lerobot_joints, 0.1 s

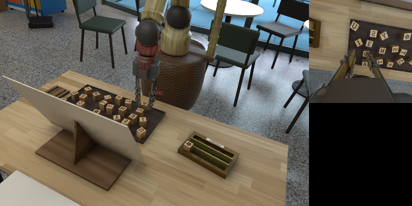R joints -8 6 36 95 1 43 -4, 549 76 98, 0 2 -100, 18 -98 -1, 37. Torso joints 180. Base. Camera 1265 404 668, -75 -30 -59, -42 90 7
{"j1.pos": -7.8, "j2.pos": 6.1, "j3.pos": 36.0, "j4.pos": 94.7, "j5.pos": 1.3, "j6.pos": 42.5, "j7.pos": -3.6, "grip.pos": 28, "t1.pos": 179.8, "forward.pos": 0.0, "left.pos": 0.0, "turn_left.pos": 0.0}

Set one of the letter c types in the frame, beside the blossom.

{"j1.pos": -5.9, "j2.pos": 5.8, "j3.pos": 37.0, "j4.pos": 96.0, "j5.pos": 0.5, "j6.pos": 40.8, "j7.pos": 1.5, "grip.pos": 28, "t1.pos": 179.8, "forward.pos": 0.0, "left.pos": 0.0, "turn_left.pos": 0.0}
